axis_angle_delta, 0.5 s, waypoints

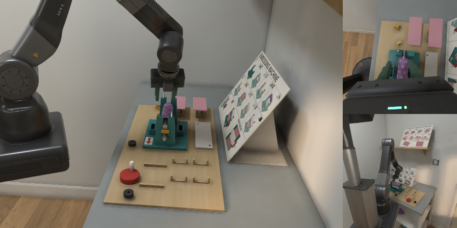R 523 42 144, 10 43 -90, 97 -23 0, 46. Base. Camera 153 -971 600, 33 84 -44, 94 -35 3

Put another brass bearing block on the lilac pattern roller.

position: 1.5 7.3 0.2; rotation: -0.43 0.03 0.90 21.5
base: 0.0 0.0 0.0
